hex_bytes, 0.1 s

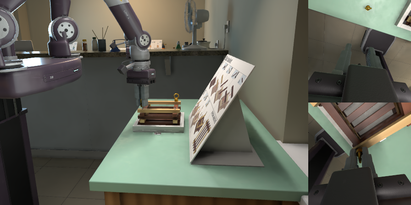R -50 232 916, 0 100 0, 86 0 -51, 14. L -102 166 1203, -1 100 0, 0 0 -100, 36. Base. Camera 338, -1 25 97, 100 2 0

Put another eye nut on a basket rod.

7FE805818800800800FFF8008008008008008009E7800800800
